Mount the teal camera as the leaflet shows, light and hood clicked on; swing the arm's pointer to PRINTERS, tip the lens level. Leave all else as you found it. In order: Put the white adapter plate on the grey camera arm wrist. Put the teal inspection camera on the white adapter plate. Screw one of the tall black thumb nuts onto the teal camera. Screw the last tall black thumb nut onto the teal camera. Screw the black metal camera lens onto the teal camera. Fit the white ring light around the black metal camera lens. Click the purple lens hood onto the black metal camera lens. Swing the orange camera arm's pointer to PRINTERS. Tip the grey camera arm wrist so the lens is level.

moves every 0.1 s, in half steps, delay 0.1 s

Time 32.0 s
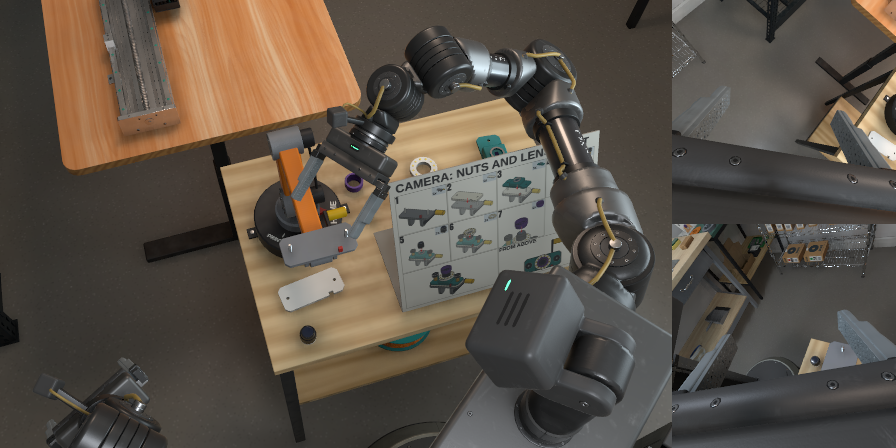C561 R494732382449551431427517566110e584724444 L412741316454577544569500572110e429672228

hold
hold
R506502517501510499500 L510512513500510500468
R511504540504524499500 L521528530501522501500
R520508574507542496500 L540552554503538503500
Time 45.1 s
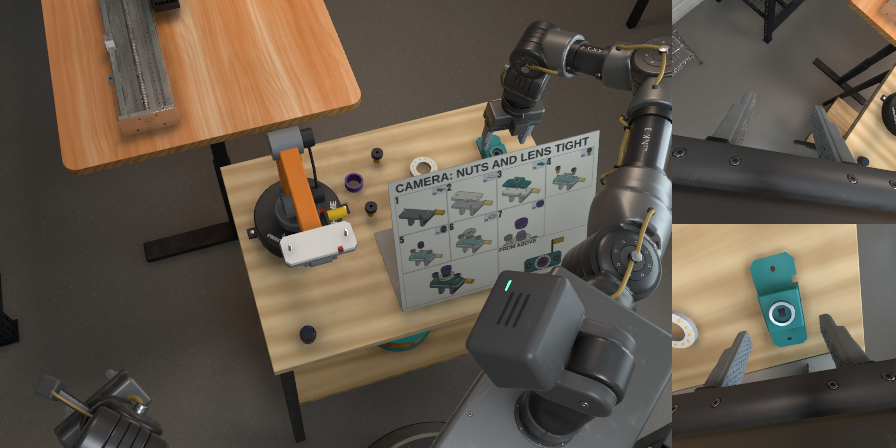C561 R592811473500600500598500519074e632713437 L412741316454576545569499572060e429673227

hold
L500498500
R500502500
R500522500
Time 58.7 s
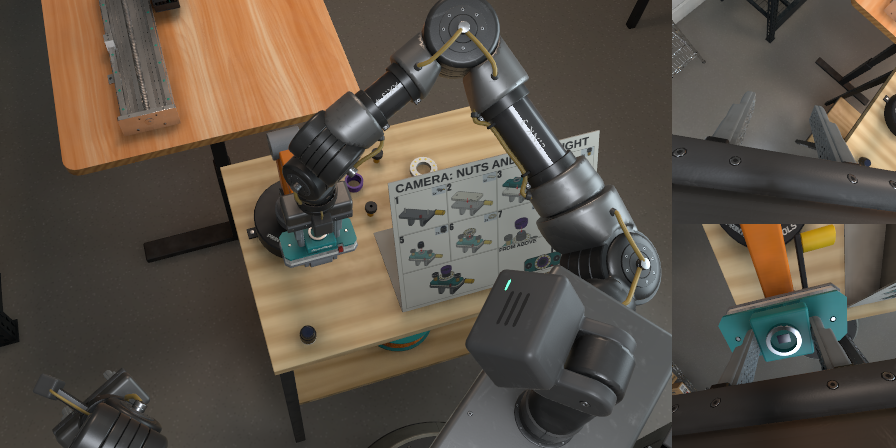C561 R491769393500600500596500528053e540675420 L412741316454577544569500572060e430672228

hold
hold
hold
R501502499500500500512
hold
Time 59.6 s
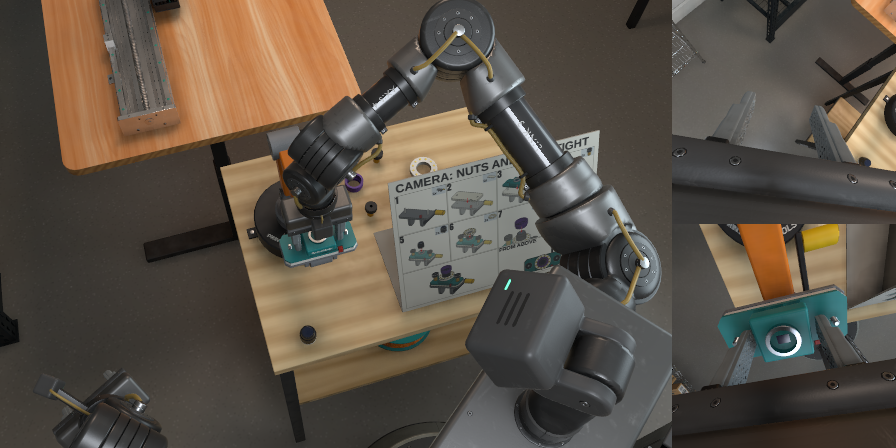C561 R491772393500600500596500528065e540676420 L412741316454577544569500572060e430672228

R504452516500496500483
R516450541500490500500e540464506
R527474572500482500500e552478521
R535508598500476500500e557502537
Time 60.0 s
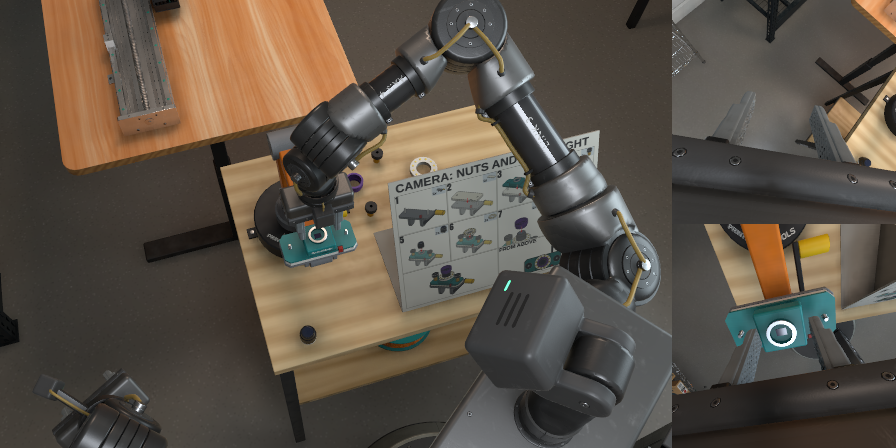C561 R492764396500600500595500531048e544671420 L412741316454577545569500572060e430672228

R541538612500472500500e555524547
R544550617500470500500e554536548
R545560610500468500500e554554551
R547570598500466500500e550566549
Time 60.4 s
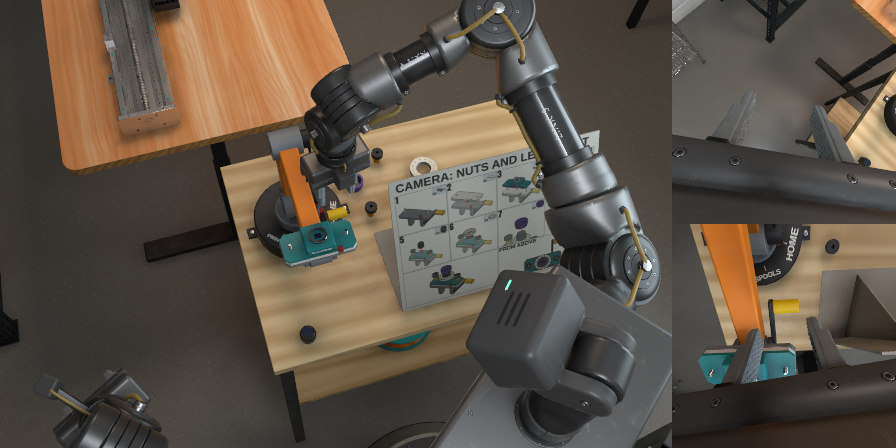C561 R500769417500600500588500548048e555674429 L412741316454577544569500572060e430672228

R551586582500466500500e545580548
R552598566501466501500e541580541
R552608549501466501500e538584535
R547610533501468501500e534584528
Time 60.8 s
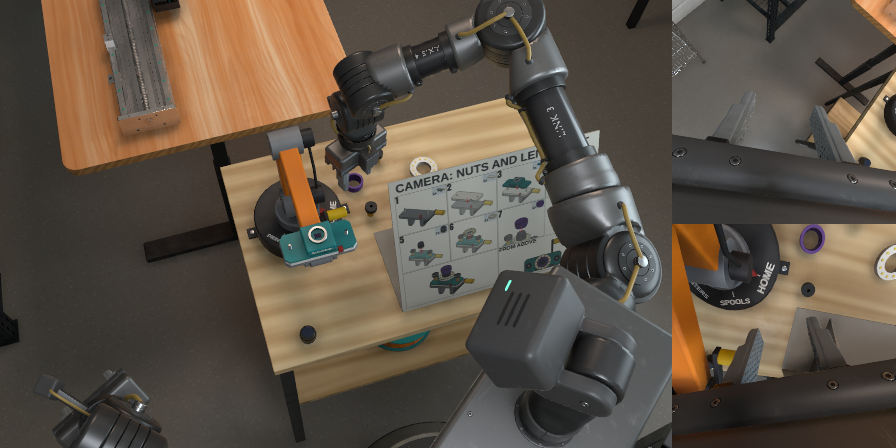C561 R510785433500600500575500567048e565689438 L412741316454577545569500572060e430672228

R541598518501474501500
R530572507501480501500
R516540501
R507518499500496500500
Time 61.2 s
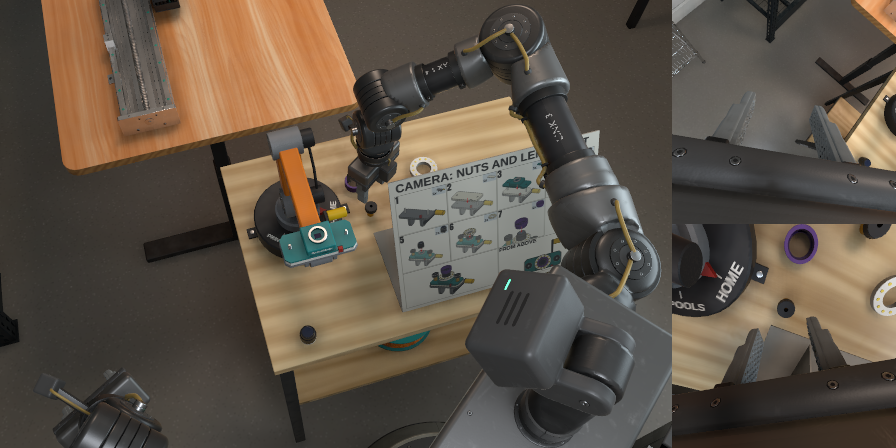C561 R518804438500600500561500579048e570703442 L412741316454577544569500572060e430672228

hold
hold
R500522500
R499544501
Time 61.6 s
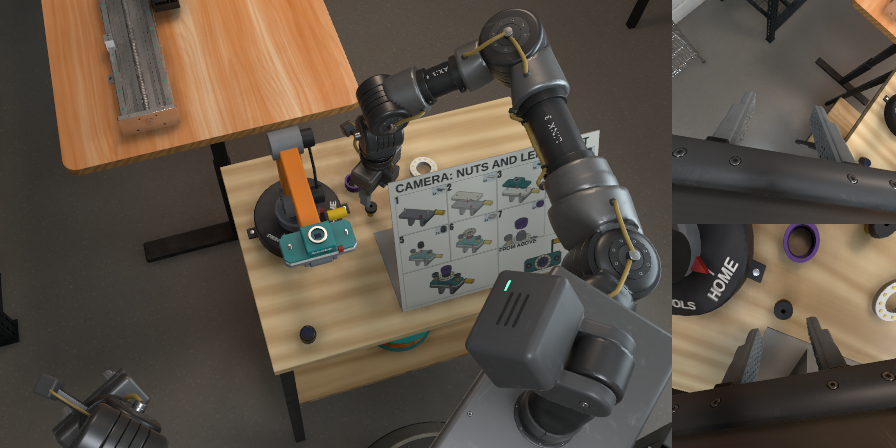C561 R519806438500600500559500581048e570704442 L412741316454577544569500572060e430672228

R499558501
R497556500e493548501
R499548499e496546501
R500538500
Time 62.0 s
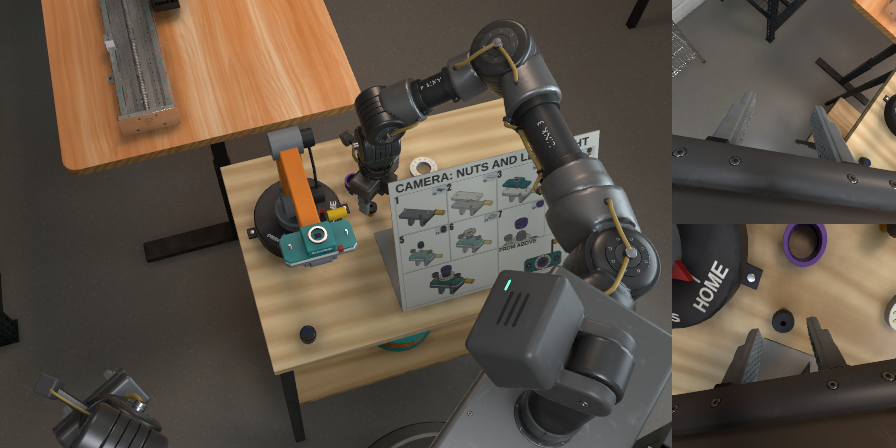C561 R518816438500600500559500581048e568711442 L412741316454577544569500572060e430672228

R500522500
hold
hold
R500500500500500500460
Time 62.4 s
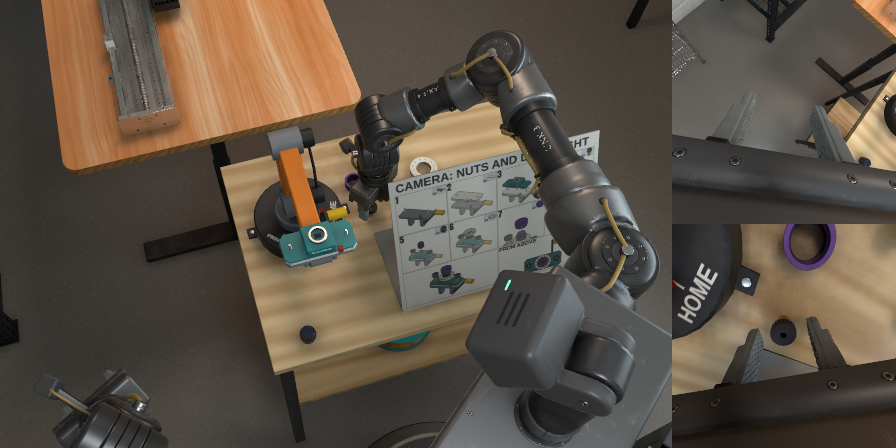C561 R518822438500600500559500580048e568716442 L412741316454577544569500572060e430672228

R500500500500500500460
R500500500500500500460
R500498500500500500466
hold
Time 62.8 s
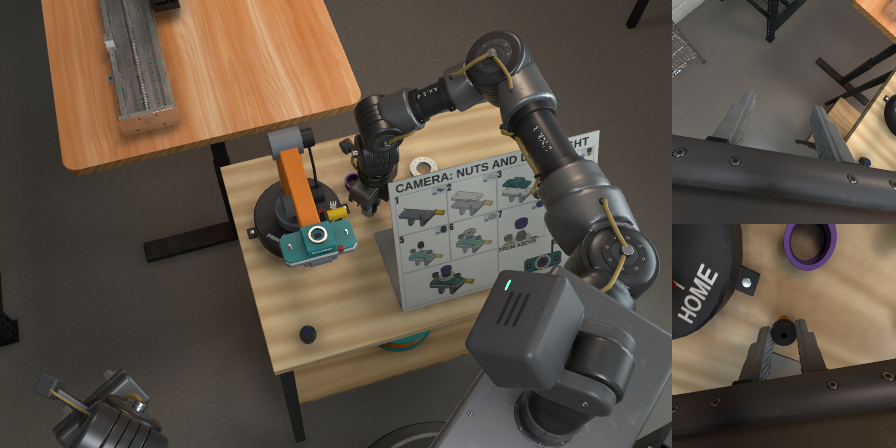C561 R518822438500600500559500580025e568716442 L412741316454577544569500572060e430672228

hold
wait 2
R500480500
R500454503500496500500
R501428513500480500500
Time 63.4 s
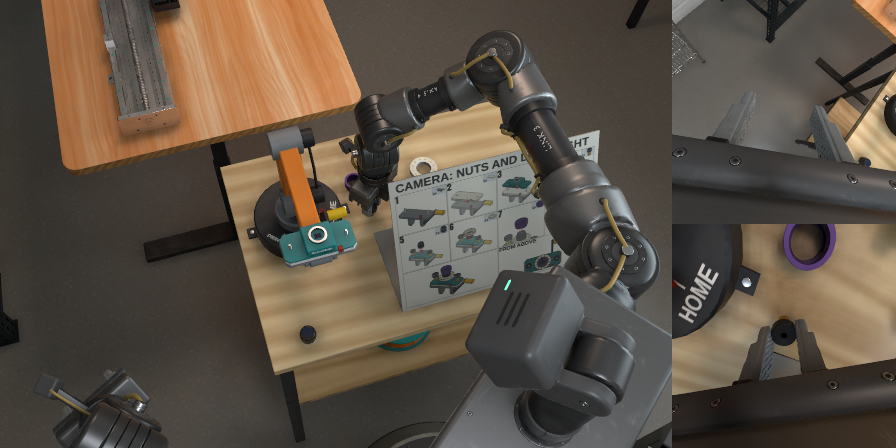C561 R518820439500600500559500580025e568715442 L412741316454577544569500572060e430672228

R503410523500460500500
R503392534500442500500
R501380538500432500500
R499370535500424500500e514412489
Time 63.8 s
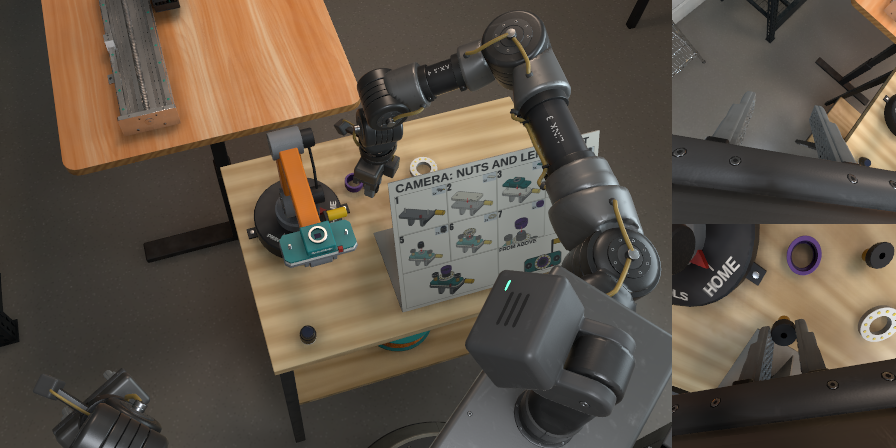C561 R519803443499600500539500592025e572704443 L412741316454577544569500572060e430672228

R494368525500416497500e504408482
R477376497500406497500e489412475
R460386466501400499500e470418467
R443404432500398500500e456426462
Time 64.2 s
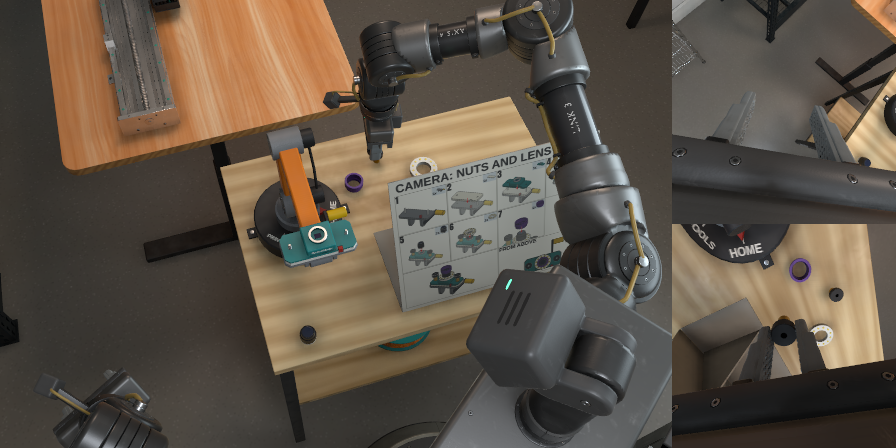C561 R517778447500600500483500598025e574687440 L412741316454577544569500572060e430672228

R435426410500402500500
R432450395499410499500
R431462388499416499500
R429470387500422500500
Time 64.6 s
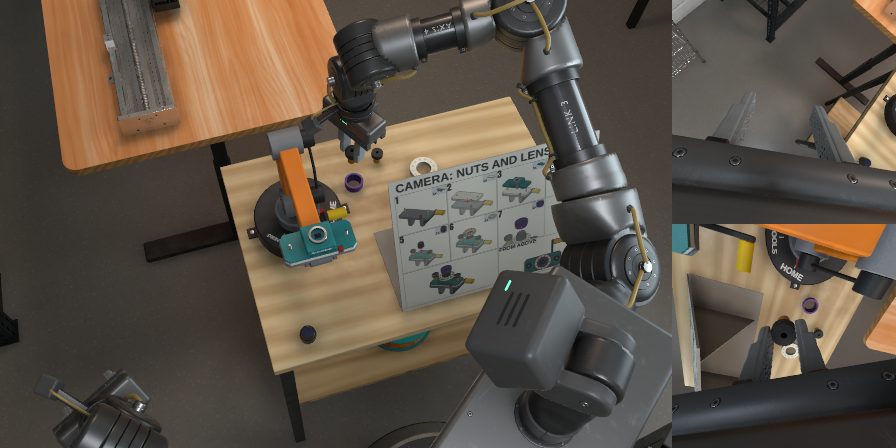C561 R505762431500600500425499566025e564674432 L412741316454577544569500572060e430672228

R429474387500426500500
R431476385500428500500e422468436
R432478384499428499500e424470429
R436482391500430500500e429476429
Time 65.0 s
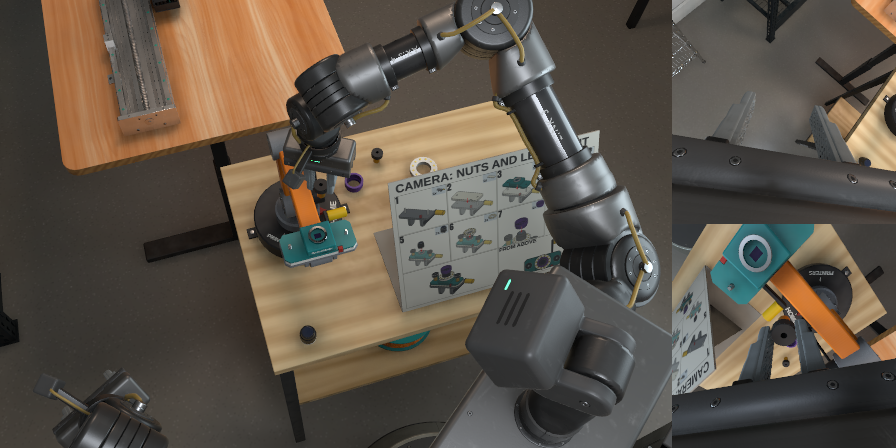C561 R491757409500600501402500519025e548667421 L412741316454577544569500572060e430672228

R442490405499434501500e439486436
R462508436499448501500
R482524470499464501500
R496522493499482501500
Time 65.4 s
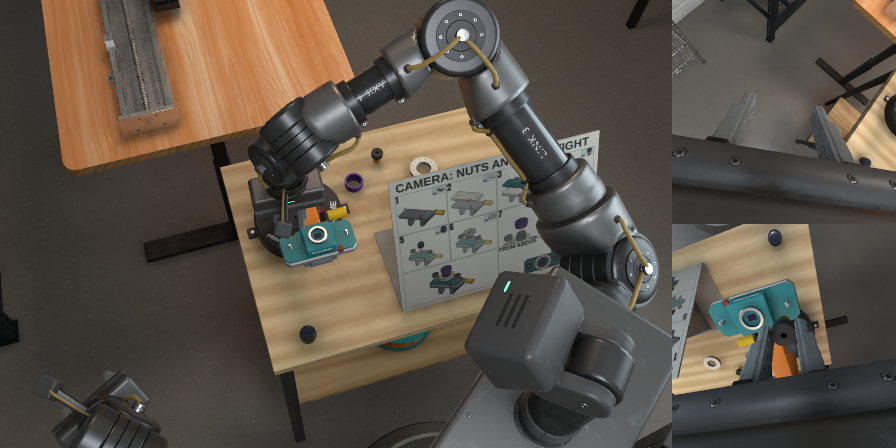C561 R479755390500600501403500474025e536664408 L412741315454577544569500572060e430672228

R500508503500494500500
R501500501
hold
hold
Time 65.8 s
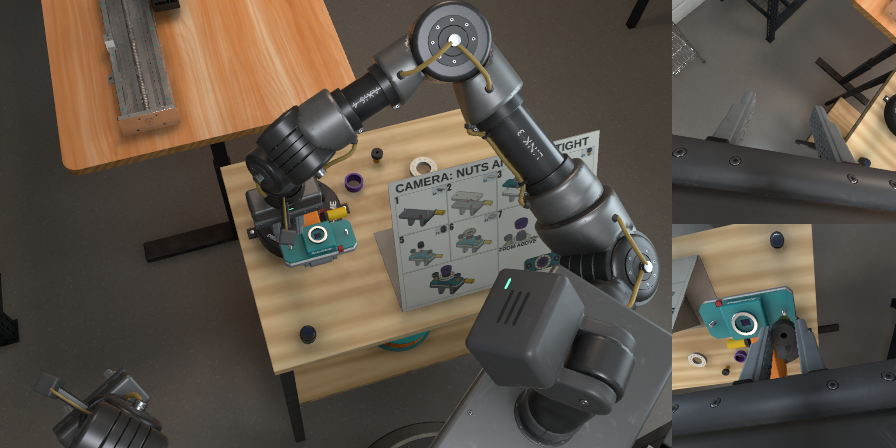C561 R479758389500600500406500466025e534665408 L412741316454577544569500572060e430672228

hold
hold
R503500503
R501500501
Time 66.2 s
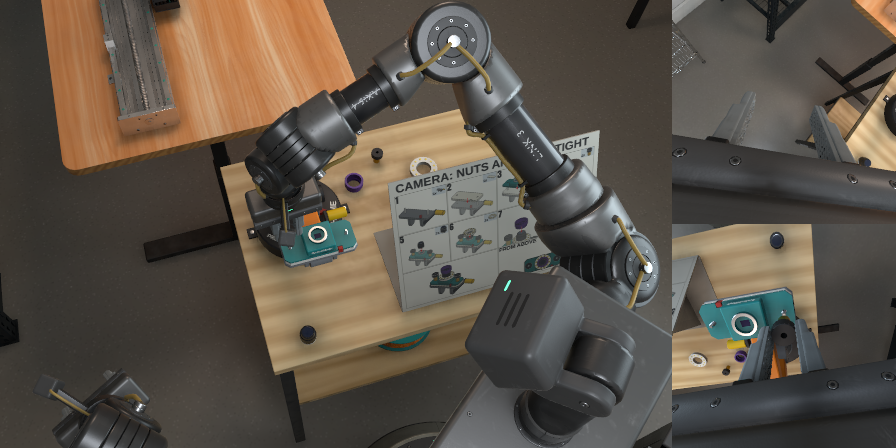C561 R478758389500600500406500466025e534665408 L412741316454577544569500572060e430672228

hold
hold
R499512501
R500524503
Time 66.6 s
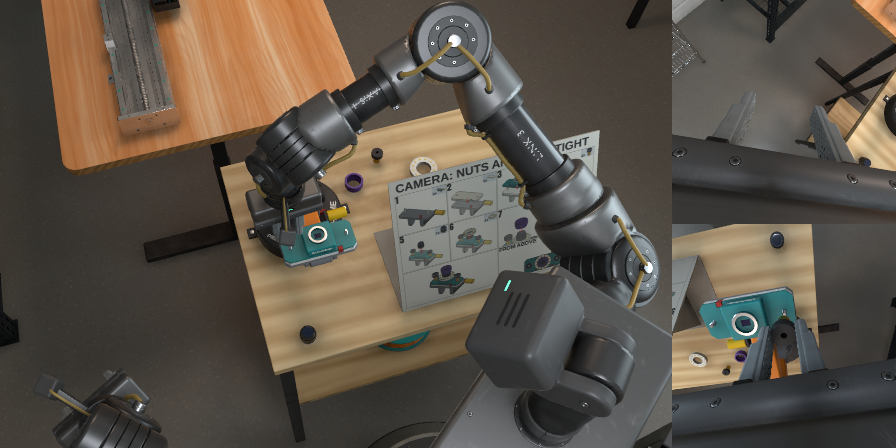C561 R479758389500600501406500466025e534665408 L412741316454577544569500572060e430672228

R500530503
R500526500
R500522500
R501520499
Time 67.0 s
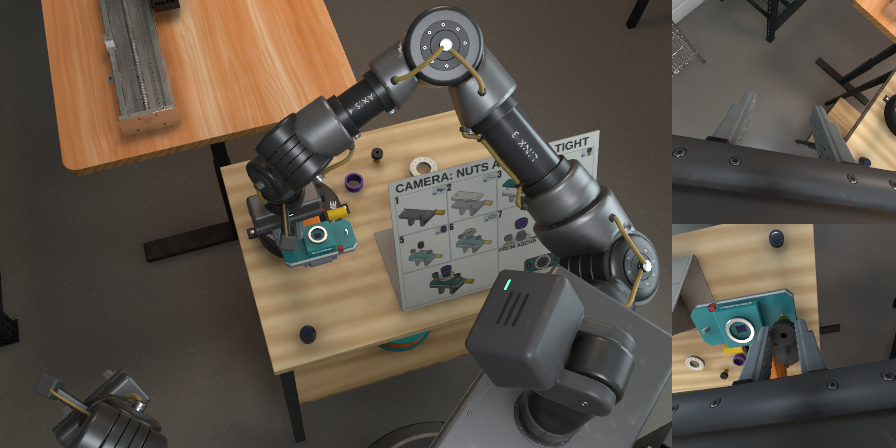C561 R478763389500600500406500466025e533668409 L412741316454577544569500572060e430672228

hold
hold
hold
R500502500500540500500
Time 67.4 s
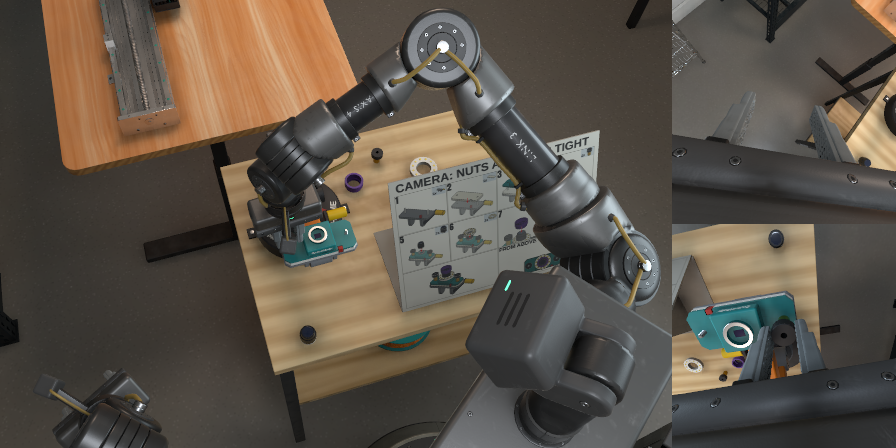C561 R478765389500600500406500466025e532670410 L412741316454577544569500572060e430672228

R500502500500584500500
R500504500500614500500
R500504500500624500500
R500504500500626500500
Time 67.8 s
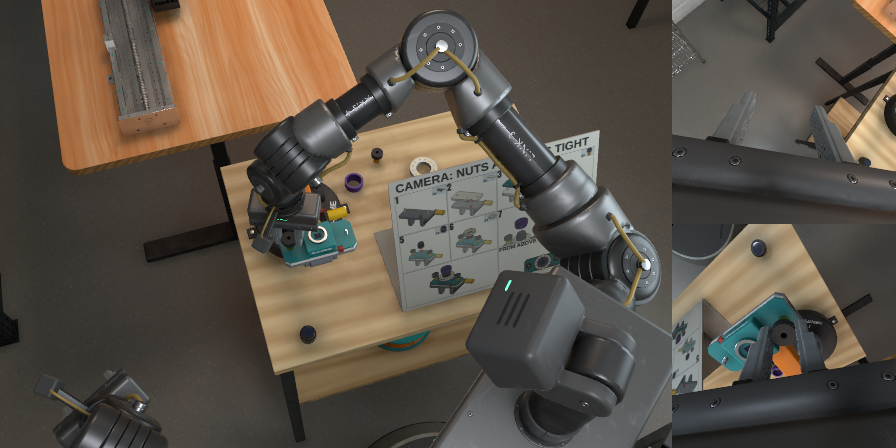C561 R478765389500600500402500522025e532673411 L412741316454577544569500572060e430672228

R500504500500628500500e499522513
R500504500500628500500e501506504
R500504500500632500500e501500501
R500504500500630500500
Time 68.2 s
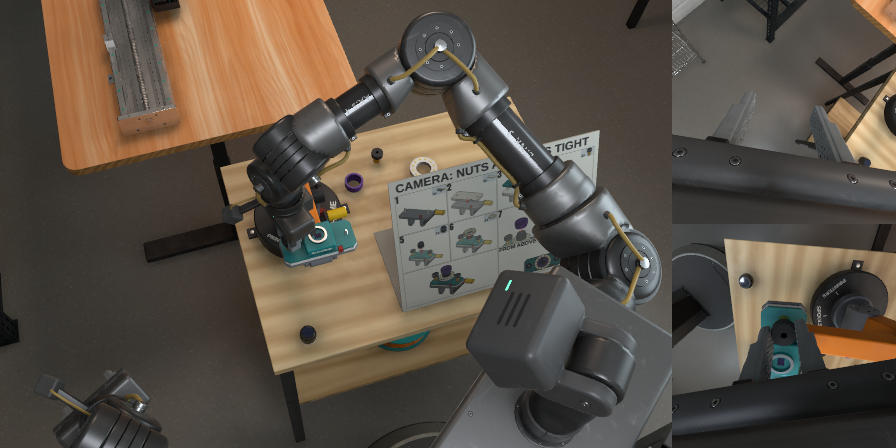C561 R479765389500600500454500589025e532676413 L412741316454577544569500572060e430672228

R500504500500628500500e500504503
R500504500500630500500
R500504500500628500500e501496499
R499504501500630500500
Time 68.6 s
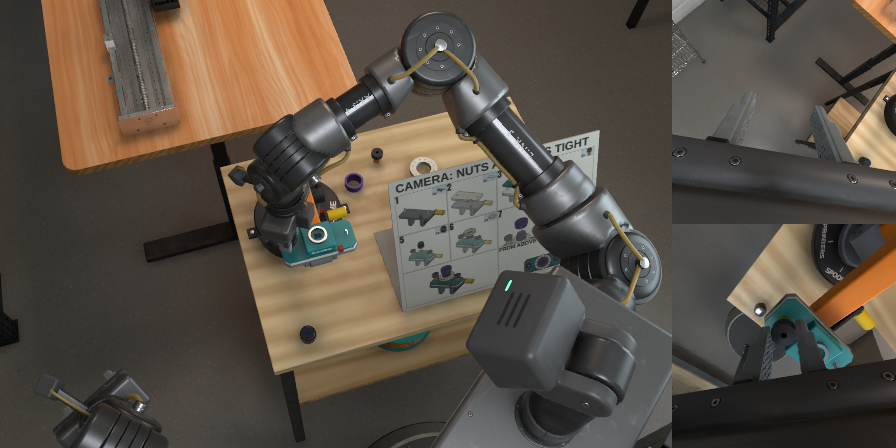C561 R479765389500600500540500592025e532677414 L412741316454577544569500572060e430672228

R499504501500628500500e499504501
R499504501500628500500e500500500
R499504501500628500500
R499504501500630500500e500496497
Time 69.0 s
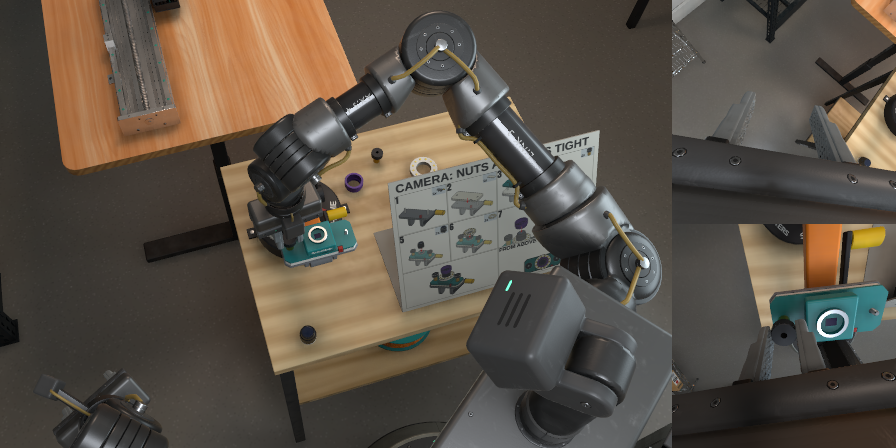C561 R478765389500600499596500528025e532677414 L412741316454577544569500572060e430672228

R500504503500630500500
R501504501500630500500e499498499
R501504501500628500500e499500499
R501504501500628500500
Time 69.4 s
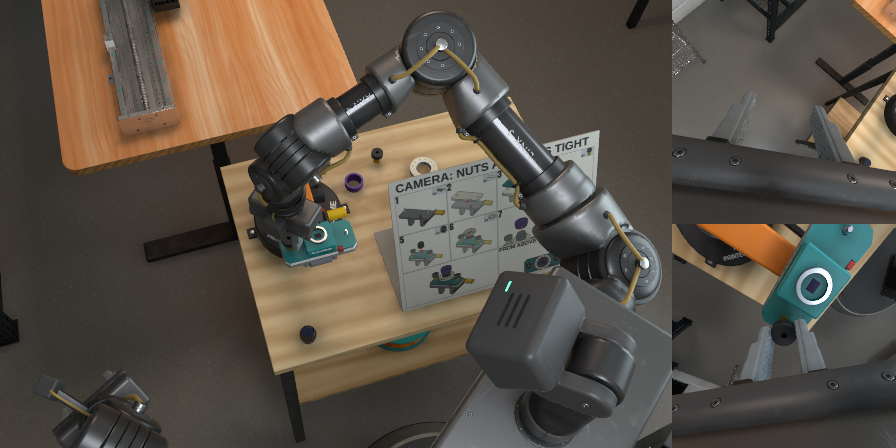C561 R478765389499600500583500444025e532677414 L412741316454577544569500572060e430672228

R501504501500628500500e497500497
R501504501500628500500
R501504501500624500500e496508501
R501504501500608500500e497504500
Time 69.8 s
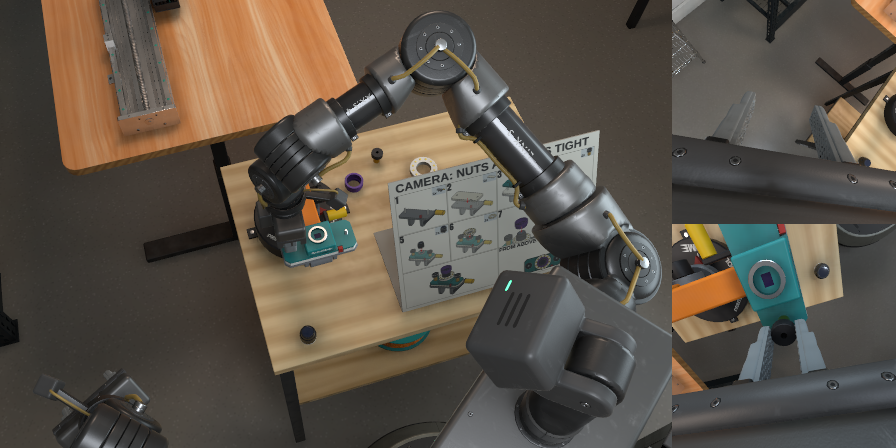C561 R478765389499600500510500401025e532677414 L412741316454577544569500572060e430672228

R501504501500582500500e497494494
R501504501500546500500
R501504501500520500500
hold
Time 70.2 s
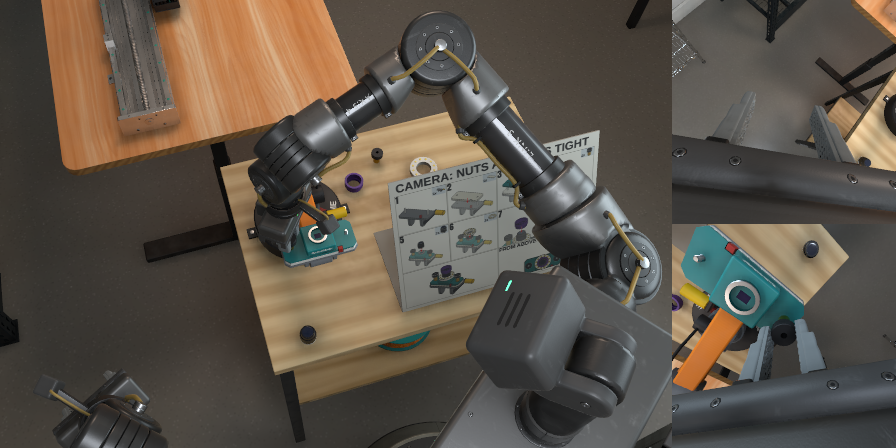C561 R478765389499600500463500407025e532677414 L412741316454577544569500572060e430672228

hold
R501504501500492500512
R501504501500476500500
R501504501500438500500
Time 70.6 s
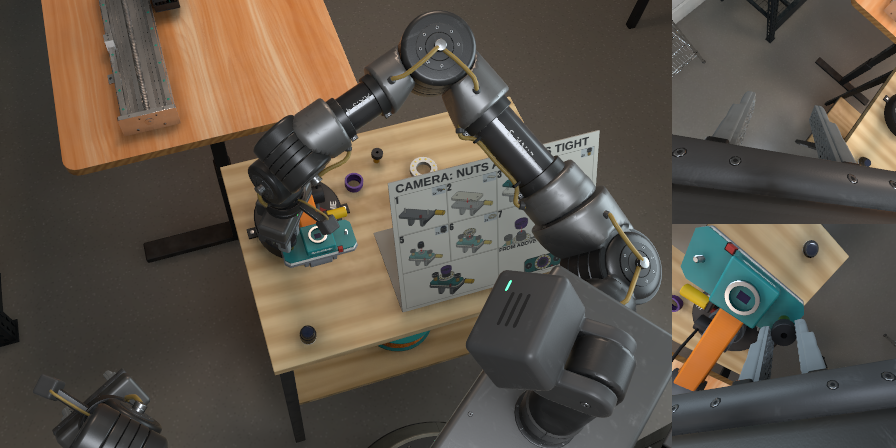C561 R478765389499600500465500406025e532677414 L412741316454577544569500572060e430672228

R500504500501400499500e500482489
R500498500500380500500
R500498500500374500500e503472483
R500498500500374500500
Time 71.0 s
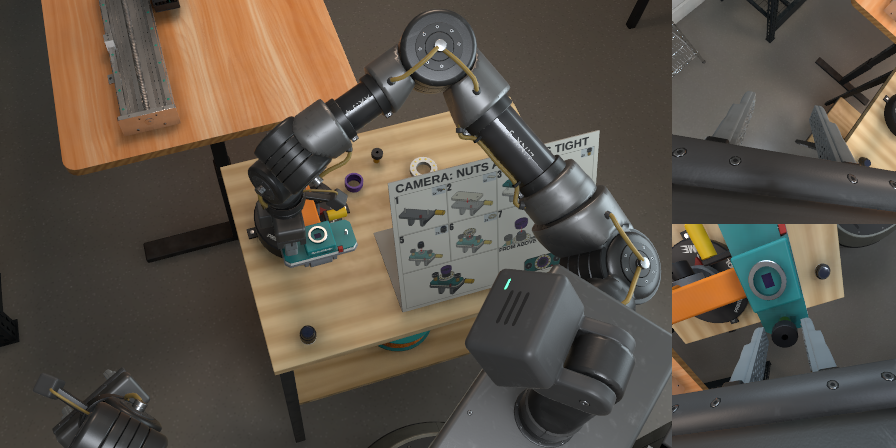C561 R478766389499600500531500405037e532674412 L412741316454577544569500572060e430672228

R501500499500374500500
R500498500500374500500e500476483
R500500500500376500500
R500498500500374500500
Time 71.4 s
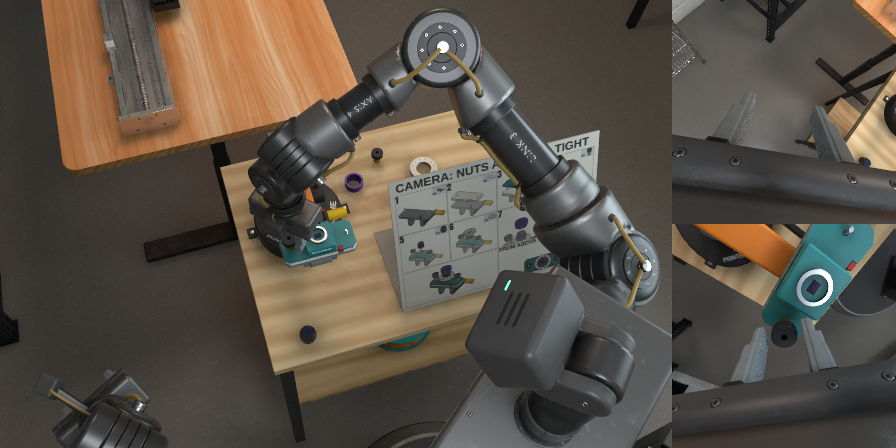C561 R478765389500600500593500462037e532669409 L412741316454577544569500572060e430672228

R501500499500374500500
R500498500500374500500e500490492
R501500501500374500500
R501500501500374500500e500500500
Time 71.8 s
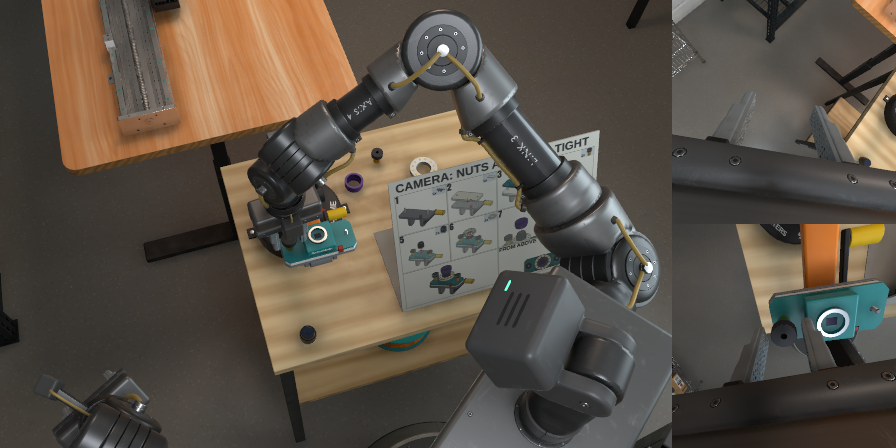C561 R478765389500600500589500546037e532666406 L412741316454577544569500572060e430672228

R500500500500374500500
R500500500500374500500e500504503
R500498500500376500500
R500500500500376500500e501504504
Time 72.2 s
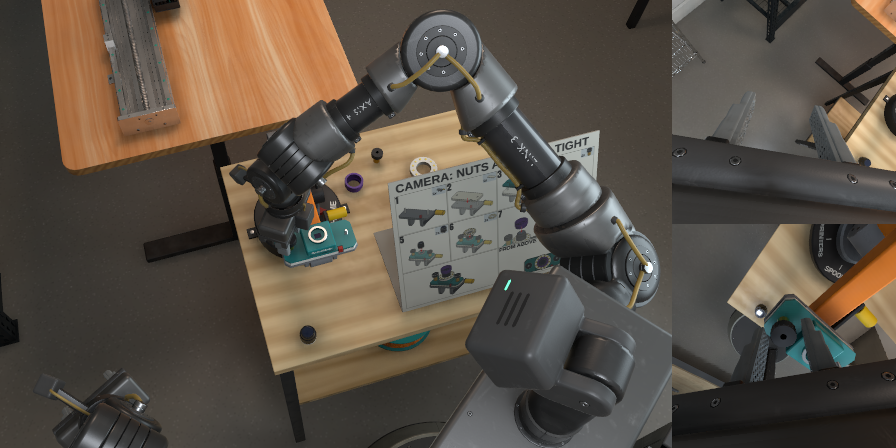C561 R478765389500600500523500597037e532666406 L412741316454577544569500572060e430672228

R500498500500374500500
R500500500500374500500e500504506
R500500500500376500500
R500500500500376500500e501504504
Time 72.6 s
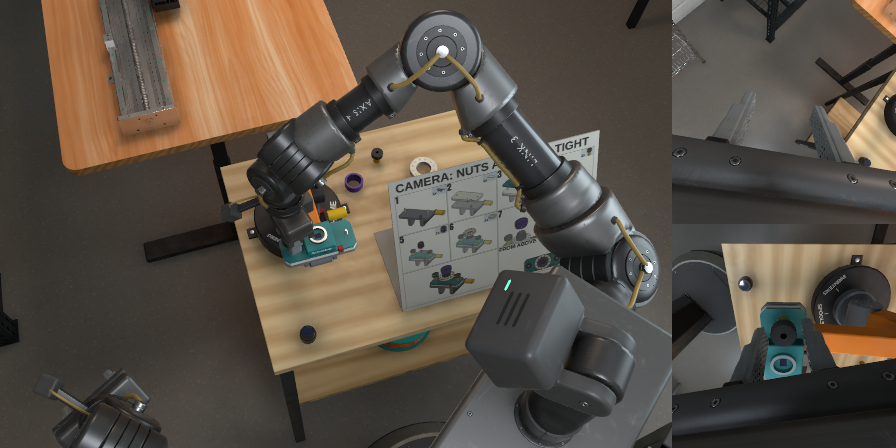C561 R478765389500600500441500581037e532665406 L412741316454577544569500572060e430672228

R500500500500374500500
R501500501499374499500e501504504
R501498501500378500500
R500500500500396500500
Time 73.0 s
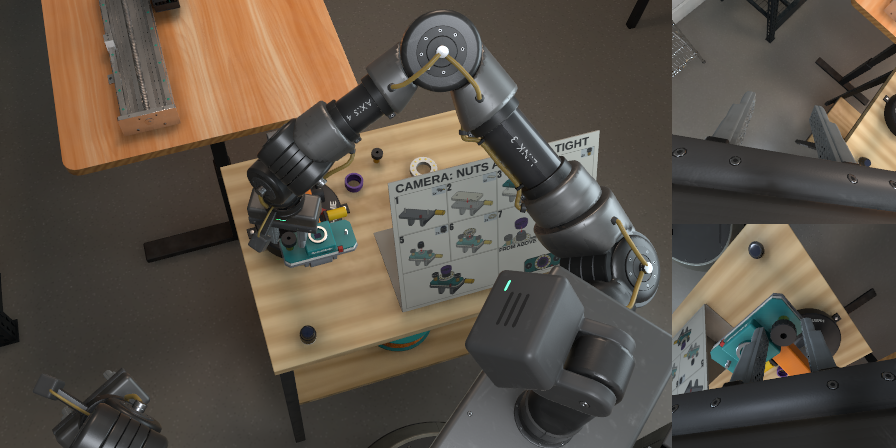C561 R478765389500600500400500508037e532665406 L412741316454577544569500572060e430672228

R500500500500420500463
R501500499500464500500
R501498499500508500500
R500500500500560500500
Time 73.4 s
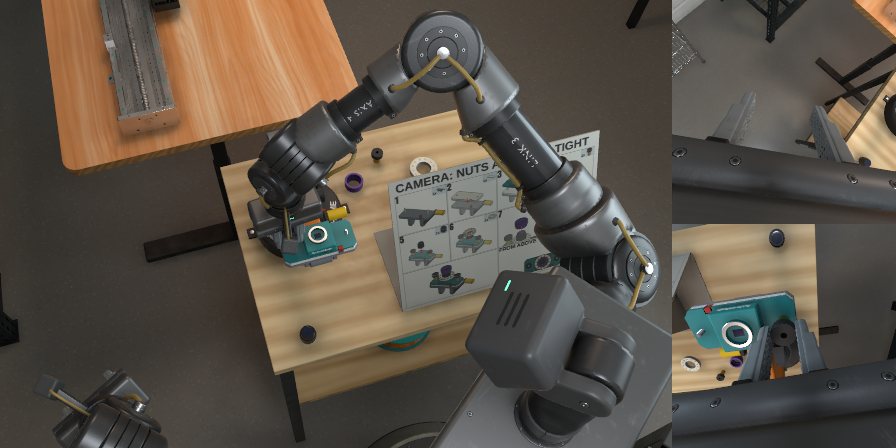C561 R478765389500600501406500465025e532664404 L412741316454577544569500572060e430672228

R500500500500600500500
R500500500500620500500
R500500500500626500500
R500500500500626500500
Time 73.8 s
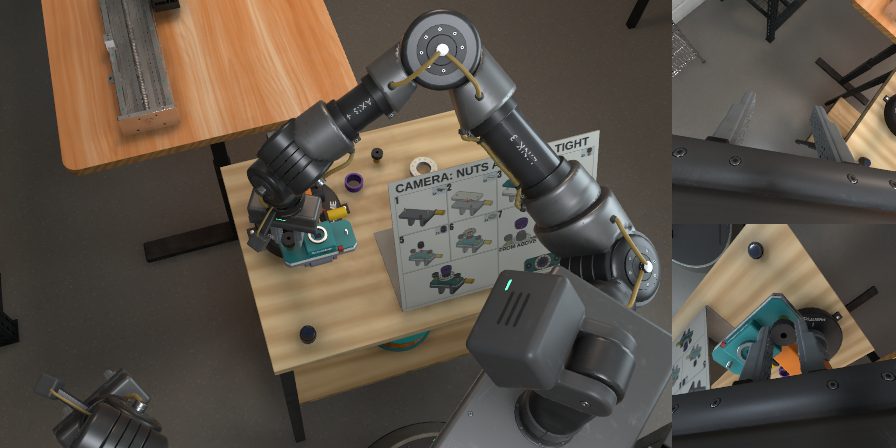C561 R479765389500600500405500531025e532667407 L412741316454577544569500572060e430672228

R500500500500626500500
R500500500500626500500e500520514
R500500500500624500500
R500500500500624500500
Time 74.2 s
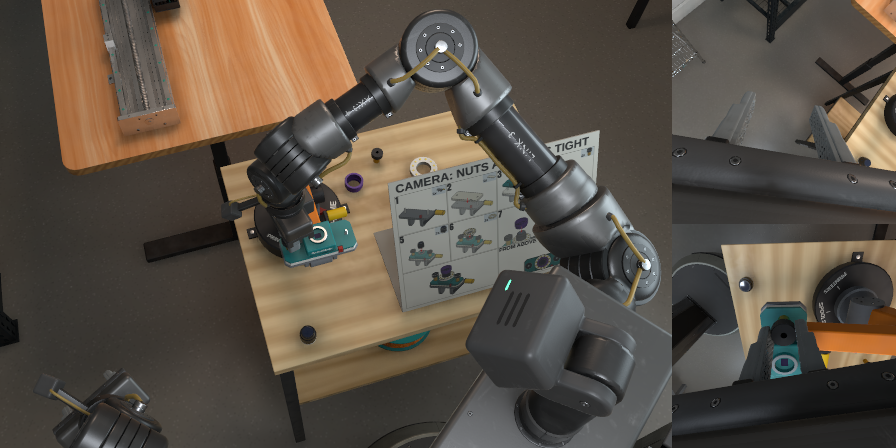C561 R479765389501600500462500593025e532672411 L412741316454577544569500572060e430672228

R499500501501624501500
R499500501501624501500
R499500501501626501500e501506504
R499500501501628501500e501496499
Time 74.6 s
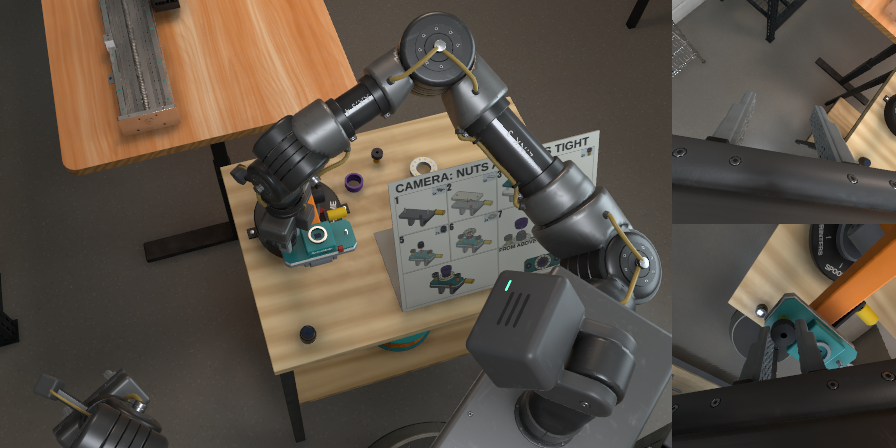C561 R479765389500600500545500589025e532677414 L412741316454577544569500572060e430672228

R499500501501626501500
R499500501501624501500e500498500
R500500503500624500500
R500500503500624500500e501490496
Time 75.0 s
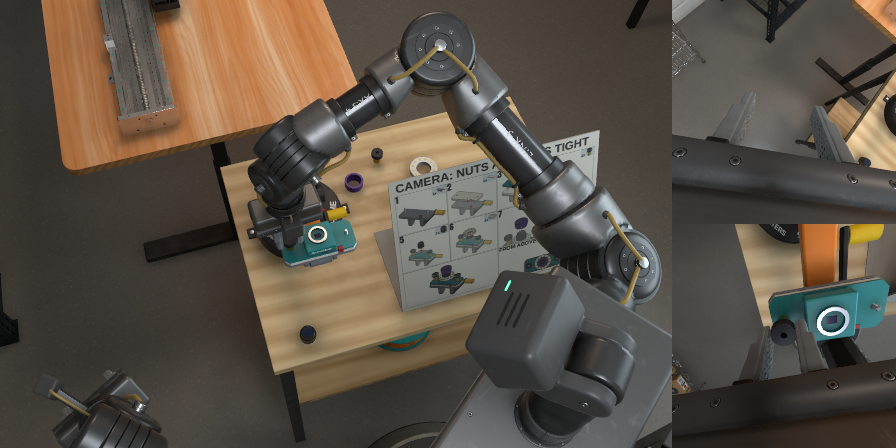C561 R478765389500600500597500524025e532677414 L412741316454577544569500572060e430672228

R500500503500626500500e500494497
R500500503500626500500
R500500503500626500500e499500499
R500500503500626500500
